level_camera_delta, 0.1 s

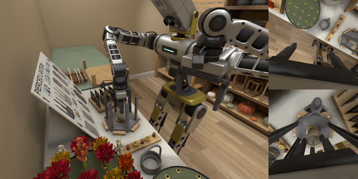R -68 451 620, 0 100 0, -20 0 98, 49. L 188 234 376, 0 100 -1, -67 1 75, 110. Base. Camera 546, 0 48 88, 100 0 0

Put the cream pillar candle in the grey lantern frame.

R500501500500500500515 L500500500
